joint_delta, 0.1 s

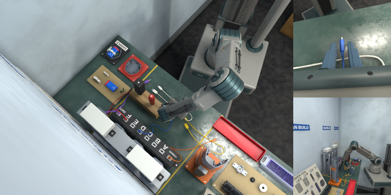R joints -11 52 -38 117 32 68 -25, 346 -85 23, -58 29 -76, 45 89 0, 20. Torso joints 464. Camera 804 -52 1351, -30 -17 -94, -37 93 -5

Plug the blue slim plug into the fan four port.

R503508507501506490497500
